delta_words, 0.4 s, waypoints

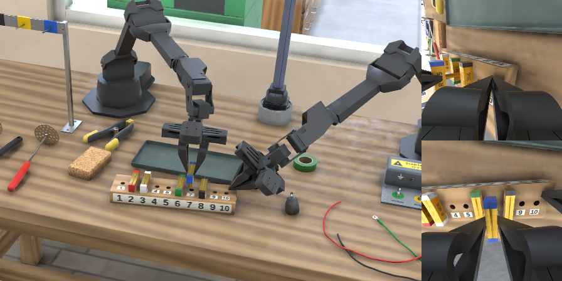R -6 904 1393, -5 98 -21, 99 3 -11, 15. L 93 953 1398, -69 71 9, 71 70 -7, 0. Camera 998, 2 51 86, 100 -4 0

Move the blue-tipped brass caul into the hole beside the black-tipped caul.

R right 1 down 2 close 10 L right 0 tipaway 0
